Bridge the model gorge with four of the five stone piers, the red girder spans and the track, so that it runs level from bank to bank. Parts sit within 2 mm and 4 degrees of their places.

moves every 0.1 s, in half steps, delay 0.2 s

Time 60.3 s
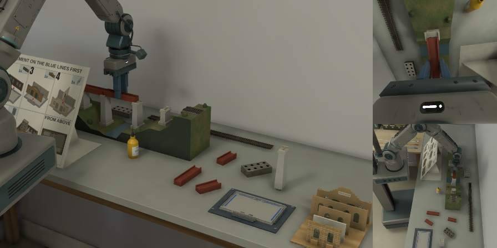C524 R452665683500600499452499412023e417549627

R499500498
hold
hold
R500502500
hold
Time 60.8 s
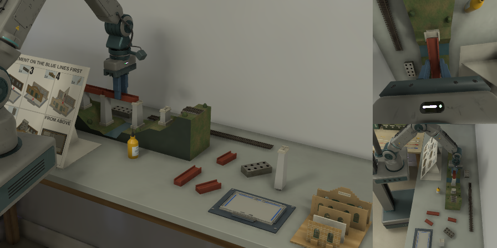C524 R452665683500600499452499412023e417549627

R500502500500500500517
hold
R500500500
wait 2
R500484500
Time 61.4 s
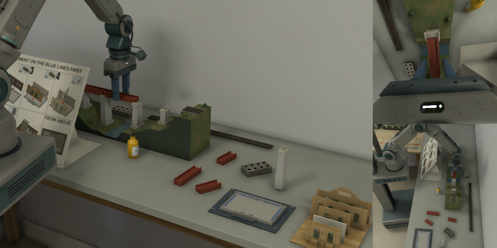C524 R452666683500600499452499412040e417549628

R502466499
R504442489500508500500
R510424474500518500500
R522438442500528500500
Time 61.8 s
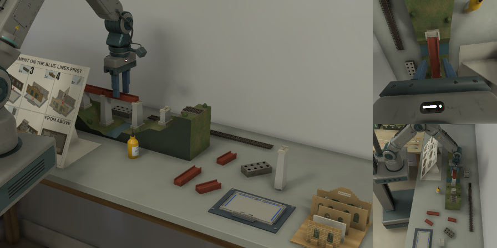C524 R452662683500600499452499412040e416547626

R535470412500538500503
R547496395500550500500
R554508387500558500500
R559516388500564500500
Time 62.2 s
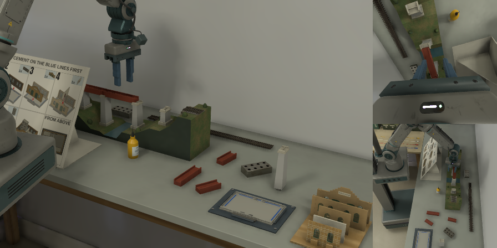C524 R457650671500600500435500424043e413540616

R565524391500566500500
R569532396500568500500
R573536399500570500504e545516488
R576542406500570500500e556524492
